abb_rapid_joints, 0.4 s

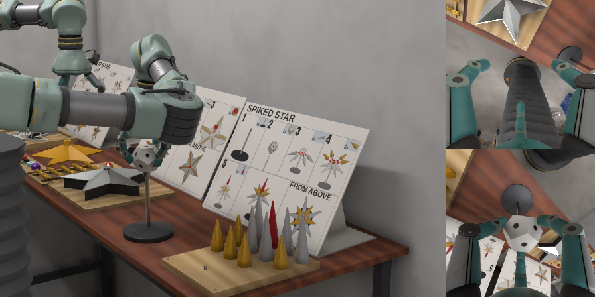R joints 78 25 -67 95 -144 129 108, 517 -91 173, 0 10 -100, -3 99 10, 58, tips 0 -33 146, 33 20 146, -34 20 146. L joints 104 35 -92 102 -116 115 -15, 489 160 252, 0 0 -100, 71 -70 0, 113, tips 0 65 146, 56 -32 147, -56 -32 147. Torso joints 382. Base. Camera -465 -1342 595, 68 69 -25, 72 -70 0
T_ROB_R: MoveAbsJ [77.8,25.0,-67.1,95.1,-144.4,129.4,108.4], vmax, fine, tool0;
T_ROB_R: g_MoveTo 58.4;
T_ROB_R: Set_thumb [0.0,-32.9,146.0];
T_ROB_R: Set_index [33.3,19.9,146.2];
T_ROB_R: Set_middle [-34.4,20.1,146.3];
T_ROB_L: MoveAbsJ [104.3,35.2,-91.9,102.1,-115.7,114.7,-15.3], vmax, fine, tool0;
T_ROB_L: g_MoveTo 113.2;
T_ROB_L: Set_thumb [0.0,64.7,146.5];
T_ROB_L: Set_index [56.0,-32.1,146.9];
T_ROB_L: Set_middle [-55.9,-32.1,146.9];
Set_torso [381.6];
Set_base [0.0,0.0,0.0];

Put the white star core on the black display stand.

T_ROB_R: MoveAbsJ [76.9,25.4,-66.5,99.1,-148.1,130.2,145.0], vmax, fine, tool0;
T_ROB_R: g_MoveTo 43.1;
T_ROB_R: Set_thumb [0.0,-29.5,145.4];
T_ROB_R: Set_index [19.8,17.6,143.3];
T_ROB_R: Set_middle [-19.9,16.4,143.3];
T_ROB_L: MoveAbsJ [104.4,35.2,-92.0,102.0,-115.7,114.8,-15.4], vmax, fine, tool0;
T_ROB_L: g_MoveTo 113.7;
T_ROB_L: Set_thumb [0.0,64.9,146.8];
T_ROB_L: Set_index [56.4,-32.2,146.9];
T_ROB_L: Set_middle [-56.3,-32.2,146.9];
Set_torso [380.7];
Set_base [-0.2,0.2,0.0];
